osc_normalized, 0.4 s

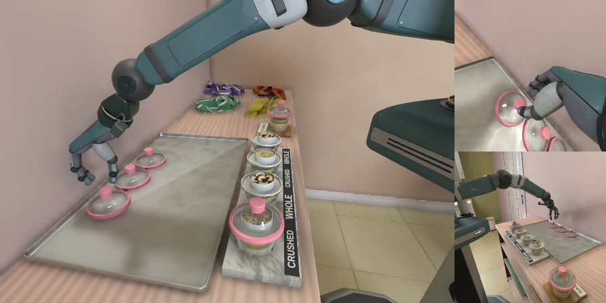R 296 738 83, 0 0 -100, 32 95 0, 37, tips 15 21 124, 21 73 125, 4 73 125. Base. Camera -215 596 375, 85 -25 -46, -30 -95 -2

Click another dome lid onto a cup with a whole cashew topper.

[0.005, 0.001, -0.014, 0.000, 0.000, 0.000, 0.23, 0.000, 0.000, 0.000, 0.000, 0.000, 0.000, 0.000, 0.000, 0.000, 0.000, 0.000, 0.000]
